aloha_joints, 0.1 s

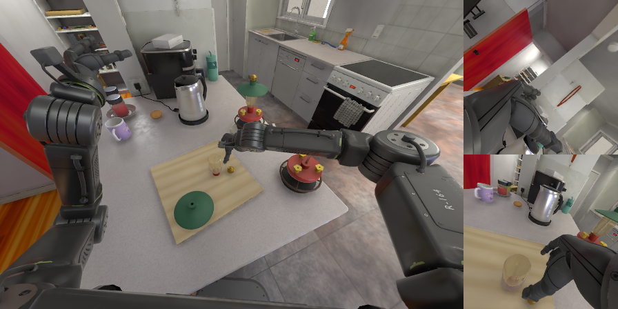R joints 85 25 -95 103 48 -53 83, 540 56 1056, -3 35 -94, 96 26 7, 46, tips 13 -1 104, 13 79 106, 5 37 62, -9 34 55, -18 33 49. L joints 35 34 0 140 -1 -76 119, 518 287 1395, 91 -37 17, -36 -93 -12, 81, tips 13 10 103, 18 -89 104, 3 -89 105, -11 -90 102, -24 -88 86. Torso joints 816. Base. Camera 141 -1 1485, 67 4 -74, 6 -100 0
[0.610, 0.595, 0.000, 2.440, -0.013, -1.330, 2.071, 1.00, 0.013, 0.010, 0.103, 0.018, -0.089, 0.104, 0.003, -0.089, 0.105, -0.011, -0.090, 0.102, -0.024, -0.088, 0.086, 1.481, 0.438, -1.659, 1.797, 0.839, -0.921, 1.457, 0.58, 0.013, -0.001, 0.104, 0.013, 0.079, 0.106, 0.005, 0.037, 0.062, -0.009, 0.034, 0.055, -0.018, 0.033, 0.049, 0.816, 0.000, 0.000, 0.000]

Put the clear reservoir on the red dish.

[0.608, 0.595, 0.001, 2.439, -0.011, -1.328, 2.071, 1.00, 0.013, 0.010, 0.103, 0.018, -0.089, 0.104, 0.003, -0.089, 0.105, -0.011, -0.090, 0.102, -0.024, -0.088, 0.086, 1.480, 0.431, -1.658, 1.787, 0.842, -0.919, 1.452, 0.58, 0.012, -0.001, 0.104, 0.013, 0.079, 0.106, 0.005, 0.037, 0.061, -0.009, 0.034, 0.054, -0.018, 0.033, 0.049, 0.816, 0.000, 0.000, 0.000]
